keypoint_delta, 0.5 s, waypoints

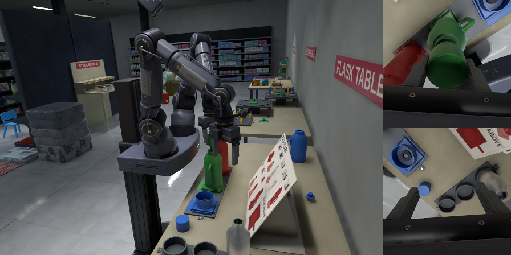R 95 383 831, 0 100 0, 59 0 -81, 90. L 68 425 1132, 0 100 1, -86 0 -52, 55. Base. Camera 690, -2 30 95, 100 6 0

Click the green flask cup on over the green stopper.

R500500500500500500500500500 L500530501508499504491499494 B500500500
